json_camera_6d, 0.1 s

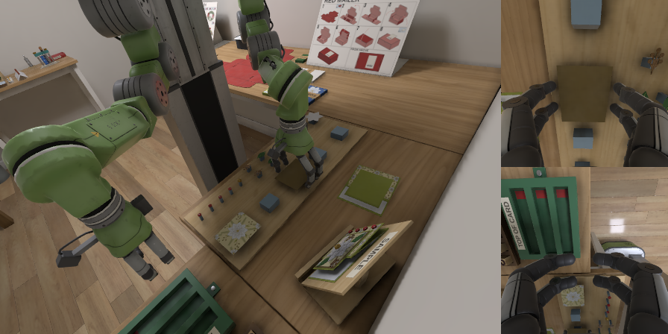R -185 173 465, 20 70 68, -70 -38 60, 22, tips 18 -19 131, 18 19 130, -18 19 131, -18 -19 130. L 126 13 663, 18 72 67, -71 -38 60, 84, tips 18 50 147, 18 -50 147, -18 -50 146, -18 50 147. Base. Camera 1312, -18 -72 -67
{"right": {"position": [-0.185, 0.173, 0.465], "rotation": [-0.682, 0.603, -0.413, -0.702, -0.383, 0.601], "gripper": 0.022, "thumb": [0.018, -0.019, 0.131], "index": [0.018, 0.019, 0.130], "middle": [-0.018, 0.019, 0.131], "ring": [-0.018, -0.019, 0.130]}, "left": {"position": [0.126, 0.013, 0.663], "rotation": [-0.686, 0.580, -0.440, -0.706, -0.382, 0.597], "gripper": 0.084, "thumb": [0.018, 0.050, 0.147], "index": [0.018, -0.050, 0.147], "middle": [-0.018, -0.050, 0.146], "ring": [-0.018, 0.050, 0.147]}, "base": [0.000, 0.000, 0.000]}

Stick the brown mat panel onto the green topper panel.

{"right": {"position": [-0.185, 0.173, 0.464], "rotation": [-0.682, 0.603, -0.413, -0.702, -0.383, 0.600], "gripper": 0.022, "thumb": [0.018, -0.020, 0.131], "index": [0.018, 0.019, 0.130], "middle": [-0.018, 0.019, 0.130], "ring": [-0.018, -0.019, 0.130]}, "left": {"position": [0.126, 0.013, 0.663], "rotation": [-0.686, 0.580, -0.440, -0.705, -0.382, 0.597], "gripper": 0.073, "thumb": [0.018, 0.044, 0.147], "index": [0.018, -0.045, 0.147], "middle": [-0.018, -0.045, 0.146], "ring": [-0.018, 0.045, 0.147]}, "base": [0.000, 0.000, 0.000]}
